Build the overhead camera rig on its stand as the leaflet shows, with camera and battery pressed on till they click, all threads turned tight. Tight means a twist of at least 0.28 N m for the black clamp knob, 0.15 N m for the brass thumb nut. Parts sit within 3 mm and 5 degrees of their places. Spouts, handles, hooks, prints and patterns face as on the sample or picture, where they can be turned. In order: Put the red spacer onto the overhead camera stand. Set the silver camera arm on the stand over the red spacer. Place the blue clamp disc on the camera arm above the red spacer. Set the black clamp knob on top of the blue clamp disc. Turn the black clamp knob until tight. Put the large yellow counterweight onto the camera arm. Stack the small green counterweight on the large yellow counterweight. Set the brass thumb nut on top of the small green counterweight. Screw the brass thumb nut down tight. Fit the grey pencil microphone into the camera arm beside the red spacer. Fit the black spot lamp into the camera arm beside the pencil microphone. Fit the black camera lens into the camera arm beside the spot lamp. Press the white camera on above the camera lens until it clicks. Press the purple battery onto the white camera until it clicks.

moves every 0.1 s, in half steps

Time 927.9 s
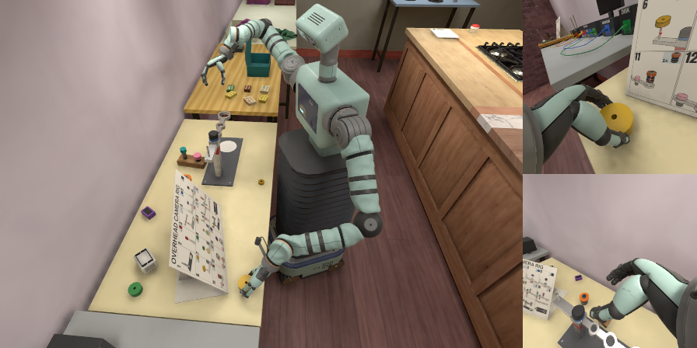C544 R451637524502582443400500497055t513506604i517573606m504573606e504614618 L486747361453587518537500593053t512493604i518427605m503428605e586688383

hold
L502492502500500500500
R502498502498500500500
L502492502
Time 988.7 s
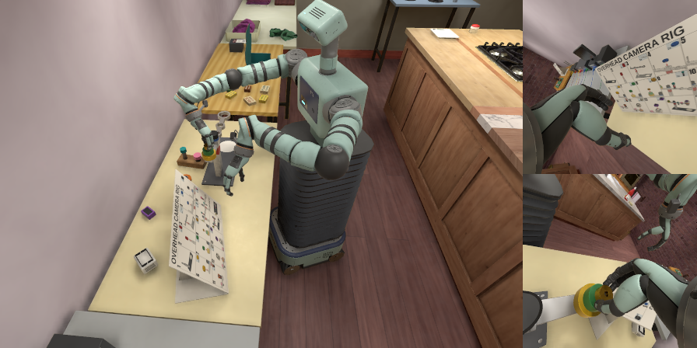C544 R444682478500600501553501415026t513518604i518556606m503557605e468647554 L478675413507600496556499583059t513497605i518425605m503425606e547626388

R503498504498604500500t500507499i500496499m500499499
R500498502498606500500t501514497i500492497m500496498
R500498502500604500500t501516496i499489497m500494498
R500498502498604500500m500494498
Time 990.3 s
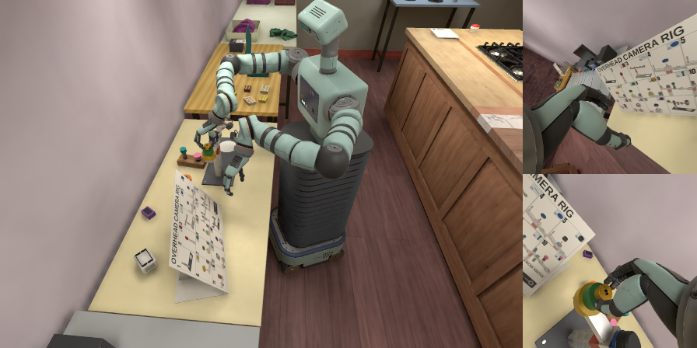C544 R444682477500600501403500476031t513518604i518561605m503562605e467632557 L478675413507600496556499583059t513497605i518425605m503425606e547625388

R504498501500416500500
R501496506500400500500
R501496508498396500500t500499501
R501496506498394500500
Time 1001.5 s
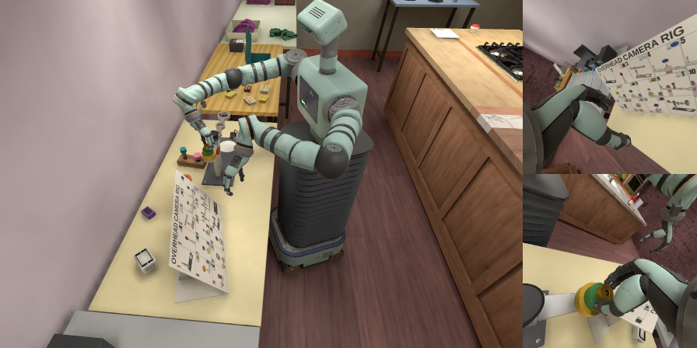C544 R444683478500600499571499430029t513518604i517559605m503560605e468646553 L478675413507600496556499583059t513497605i518425605m503425606e547626388

R504496503500440502500t500504500i500495500m500495500
R506498503502486502500t500503500i500495500m500496500
R503496504502540502500t500499500i500495500m500496500e489526542
R501496506502584502500m500496500
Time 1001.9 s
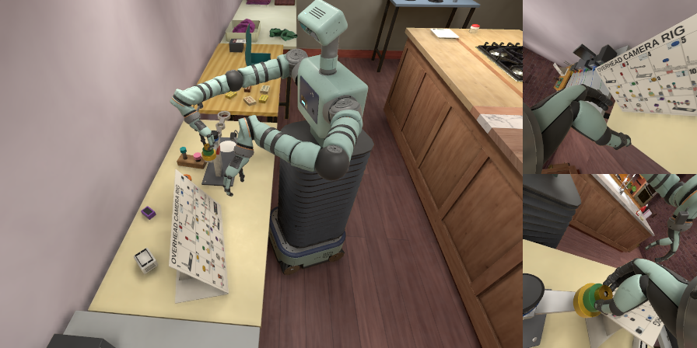C544 R444683478500600500568501427025t513518605i517556606m503556605e469646548 L478675413507600497556499583059t513497605i518425605m503425606e547626388

R503496506500602500500i501500500m500495500
R503498504498604500500t500505500i500496499m500499500
R500498502498604500500t501511498i500492498m500497498
R500498502500604500500t501516496i499488496m500494497
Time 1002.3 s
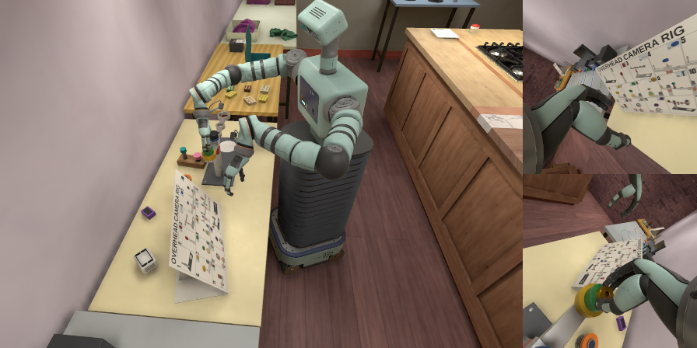C544 R445683477500600501496501400022t513521604i518555606m503557606e466649568 L478675413507600496556499583059t513497605i518425605m503425606e547626388

R500498502500604500500t501515496
R500498502498604500500e498472500
R501498504498604502500
R501498504500606502500t501510498i500491498m500495499
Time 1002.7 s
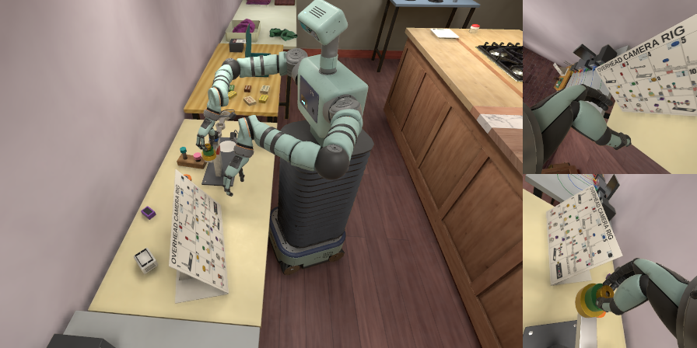C544 R445683477501600500426501432021t513523604i518555605m503557605e466642569 L478675413507600497556499583059t513497605i518425605m503425606e547625388

R499498504500606500500t500503499i500497499m500498499
R501496504500598502500t500499500i499500500m500500499
R501496506501560504500t500498500i499501500m500501500
R501496506500522502500t500498500i500501500m500501500
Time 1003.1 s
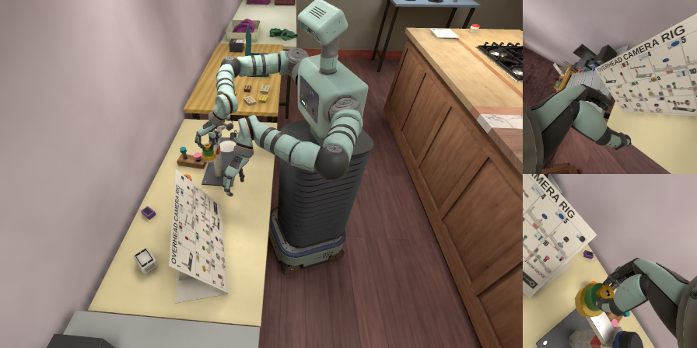C544 R444683477500600500402500482025t513521604i518557606m503559605e467635557 L478675413507600497556499583059t513497605i518425605m503425606e547625388

Rt500497500i500502500m500502500
Rt500496500i500503500m500504500
Rt500497500i500503499
hold
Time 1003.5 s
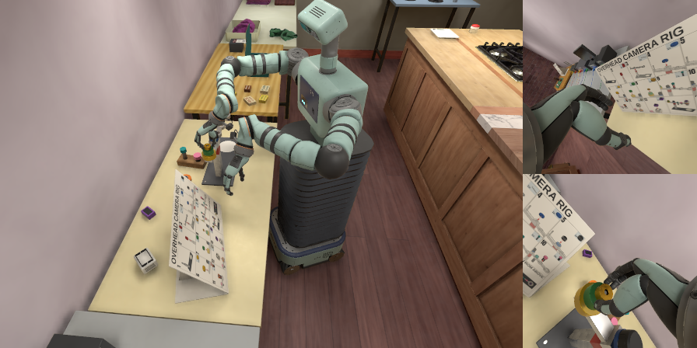C544 R444682477500600500401500483031t513517604i518560605m503563605e467635557 L478675413507600496556499583059t513497605i518425605m503425606e547625388

R502498502500492500500i500503500
R502498502500480500500t500499500i500502500
R503496504500456500500
R503496506500426500500
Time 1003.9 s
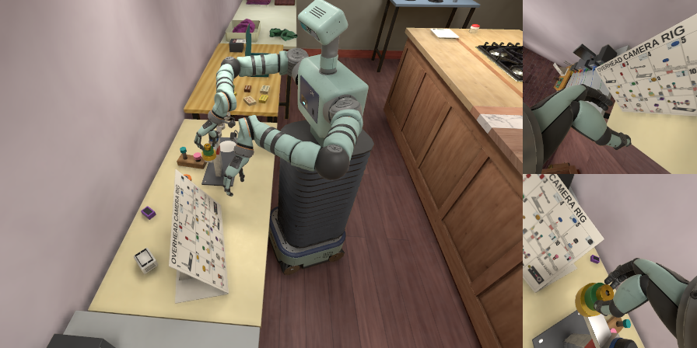C544 R445683477500600501409501459033t513517604i518563605m503563605e466637561 L478675413507600497556499583059t513497605i518425605m503425606e547625388

R503498506500408500500
R503496506500402500500
R501496504498402500500
R500498502498402500500
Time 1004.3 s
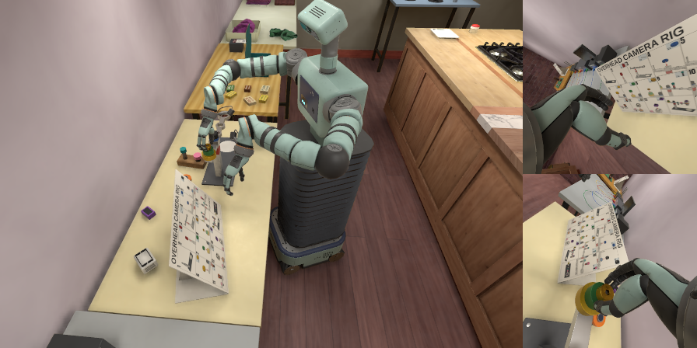C544 R445683478500600501460501408034t513517604i518563605m503563606e466644571 L478675413507600496556499583059t513497605i518425605m503425606e547625388

R500496502498402500500
R503496504500402498500
R503498504500402500500
R502498502498402500500
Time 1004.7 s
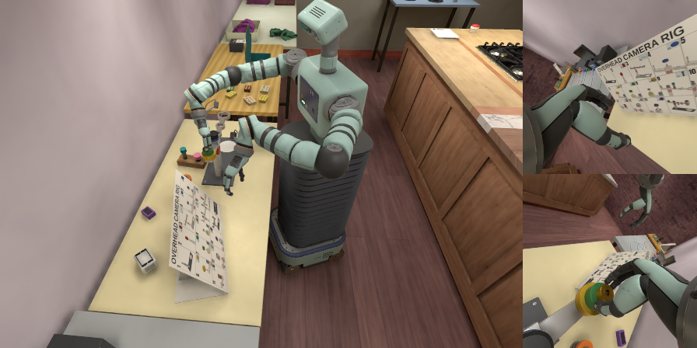C544 R444683478500600500533500406034t513517604i518563605m503563606e467648565 L478675413507600496556499583059t513497605i518425605m503425606e547625388

R502496502500400500500t500504500i500496500m500494499
R503496504500400500500
R504496503500424500500i500496500m500495500
R504496501500464502500t500503500i500496500m500496500
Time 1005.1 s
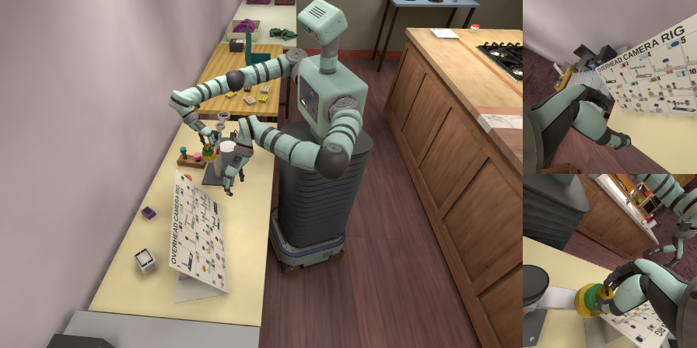C544 R444683478501600499582499443026t513519604i518559605m503558605e471644544 L478675413507600496556499583059t513497605i518425605m503425606e547625388

R503496504500516502500t499498500i500496500m500496500
R503498504502566502500t499499500i500496500m500495500
R503498506502594502500i500496500m501500500
R503498504500604502500t500506499i500498499m501499499
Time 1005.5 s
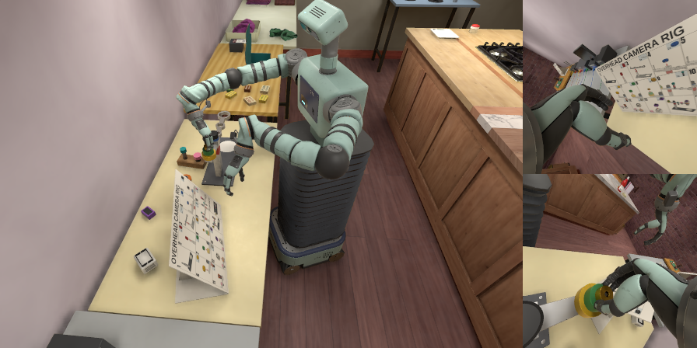C544 R445683478500600501544501410026t513518604i518556605m503557606e468648557 L478675413507600496556499583059t513497605i518425605m503425606e547625388

R500498502498606500500t501512498i499494498m501496498
R500498502498604500500t501517496i499491497m500493498
R500498502498604500500t501514497m500493498
R500498502498604500500i499490497m500492497
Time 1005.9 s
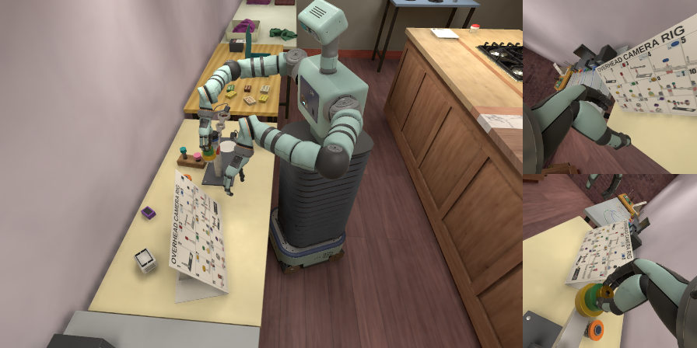C544 R445683477500600501467501406021t513522604i518555605m504557605e466644571 L478675413507600496556499583059t513497605i518425605m503425606e547625388

R501498504498604500500
R501498504500606500500
R501498504500606502500t500506499i500495499m500496499
R501498504500604502500t500499500i501500500m500500501
